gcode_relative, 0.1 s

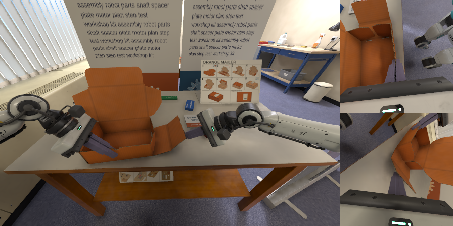R 464 -161 850, 43 62 -66, 68 26 69, 0. L 455 115 851, -5 -50 -86, -99 12 -1, 3. Base. Head -15 36. Camera 153 -23 1227, 78 -21 -59, -26 -96 0

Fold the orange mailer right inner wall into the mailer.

T1 G91 G1 X3.2 Y6.2 Z9.9 A-2.5 B-1.1 C1.7 S0.0
T2 G91 G1 X0.0 Y0.0 Z0.0 A0.0 B0.0 C0.0 S0.2
